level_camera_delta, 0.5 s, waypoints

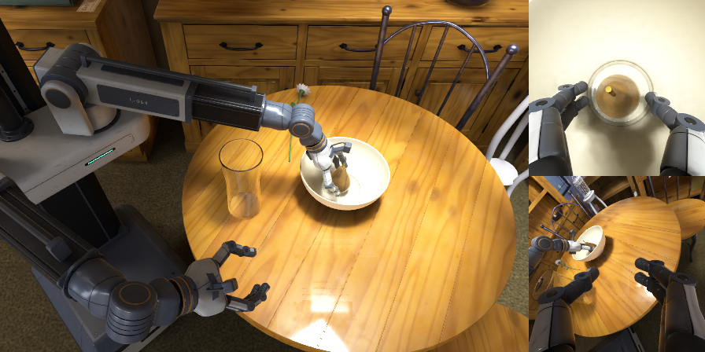R -19 681 327, 70 51 50, 25 48 -84, 50, tips 0 -34 145, 12 33 146, -12 33 147. L 215 878 713, 50 87 -5, -23 8 -97, 80, tips 0 49 145, 12 -48 147, -12 -48 147. Camera 1692, 0 77 63, 100 0 0

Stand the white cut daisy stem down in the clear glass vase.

R500500500t500500500i500500500m500500500 L466408570506514500456t500477500i500523500m500523500
